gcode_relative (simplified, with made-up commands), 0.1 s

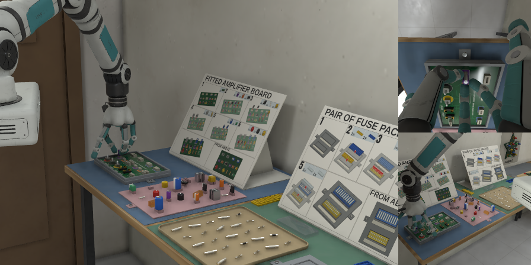R 397 536 38, 0 -1 -100, 82 -57 0, 15, tips 0 -16 146, 102 -33 138, 9 13 146, -9 13 146, -102 -33 138. Base. Camera 214 -1444 650, 21 94 -27, 98 -22 0

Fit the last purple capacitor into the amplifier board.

G91 G1 X0.4 Y-2.8 Z6.6 A0.0 B0.0 C0.0 S17.0
M100 (thumb) 0.0 -1.2 0.9
M100 (index) 1.9 -0.6 -1.8
M100 (little) -1.9 -0.6 -1.8
